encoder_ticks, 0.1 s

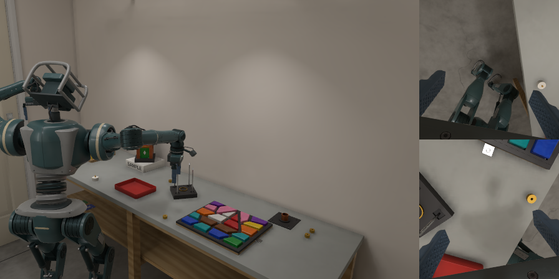R joints 70 147 -80 120 -75 81 66, 75 -561 173, 0 2 -100, -100 4 0, 110. L joints 136 59 -101 105 -59 111 -104, 369 288 374, 0 -1 -100, 46 -89 1, 110. Torso joints 373. Base. Camera -1375 -762 764, 96 3 -26, 4 -100 4
2845,3717,1132,3416,1189,2967,2797,110,3594,2722,897,3237,1375,3312,869,110,373,0,0,2048

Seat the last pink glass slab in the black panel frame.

done
